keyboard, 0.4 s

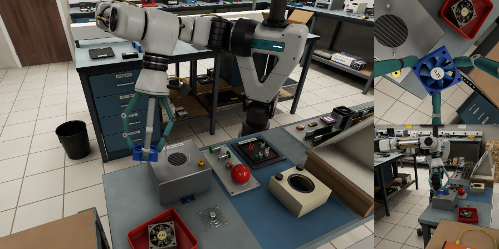R -105 386 449, -15 93 -33, -76 -32 -57, 62, tips 0 -39 199, 30 18 199, -33 19 199. Camera 531, 0 56 83, 100 0 0

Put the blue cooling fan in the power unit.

> d56 f5 w25 i15 q10 l5 x15
